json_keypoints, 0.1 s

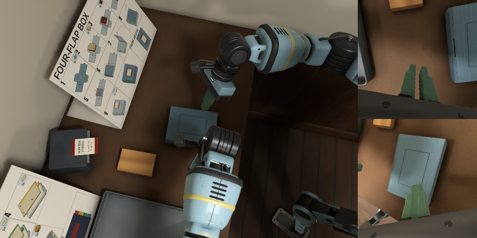R 627 -46 93, 1 48 -88, 79 -55 -29, 0. L 548 120 81, 16 11 -98, 9 -99 -9, 9. Base. Camera 487 335 943, 20 -32 -93, -82 -58 3
{"right": {"points": [625.8, -103.9, 198.4, 619.1, -40.6, 96.2, 634.8, -51.5, 90.3]}, "left": {"points": [528.2, 107.0, 198.7, 548.9, 105.4, 79.6, 546.3, 133.8, 82.2]}, "base": [0.0, 0.0, 0.000]}

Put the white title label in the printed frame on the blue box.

{"right": {"points": [653.6, -101.7, 199.5, 647.8, -38.6, 97.1, 663.8, -49.8, 91.4]}, "left": {"points": [561.1, 107.1, 198.7, 589.2, 115.6, 81.4, 591.4, 144.1, 87.7]}}
